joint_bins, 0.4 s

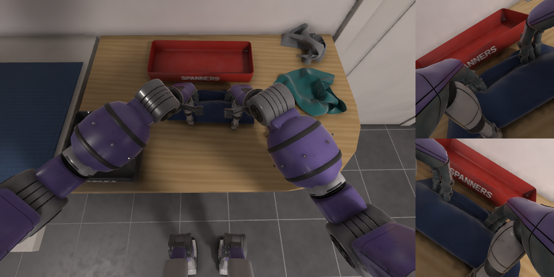R joints 31 18 -28 107 10 -67 30, 469 -73 19, -2 16 -99, 99 10 0, 85, tips 15 -3 124, 21 97 125, 4 96 125, -13 97 122. L joints 44 26 -48 104 12 -65 49, 475 47 19, -2 -15 -99, -99 11 0, 72, tips 15 -7 127, 21 -91 127, 4 -96 125, -12 -95 121. Torso joints 447. Base. Head 0 66. Camera 139 0 558, 41 0 -91, 0 -100 0

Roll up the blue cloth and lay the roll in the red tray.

128 127 128 128 126 127 130 206 128 132 128 128 124 128 128 124 128 128 125 128 128 128 128 128 128 128 128 212 128 125 128 128 132 128 128 133 128 128 134 128 128 128 128 128 128 128
